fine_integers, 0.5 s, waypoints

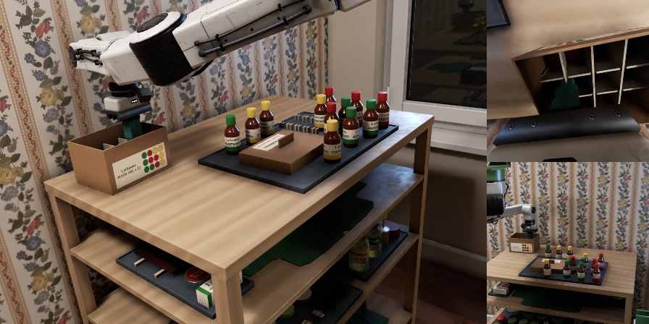R 938 84 65, 0 0 -100, -8 100 0, 2. Base. Camera 50 644 412, 64 -67 -38, -74 -66 -8
93809,8357,6469,1242,-31358,35,172,0,0,0

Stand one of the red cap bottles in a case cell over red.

93826,8365,6325,1250,-31380,46,1272,9,6,2
